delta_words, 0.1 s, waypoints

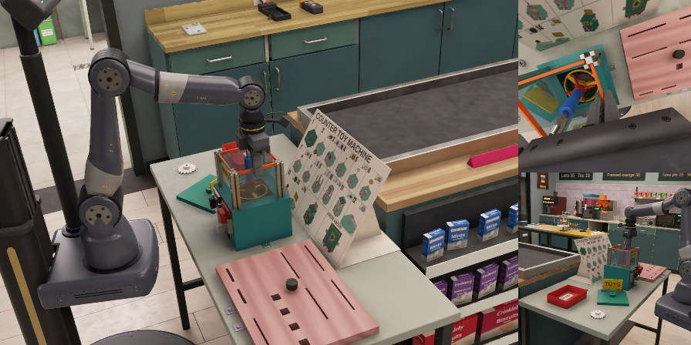R -63 796 1403, 0 100 0, 35 0 -94, 4. Base. Camera 1805, -4 50 87, 100 7 0

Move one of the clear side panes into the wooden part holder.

R up 3 tipaway 0 close 3 B500500501
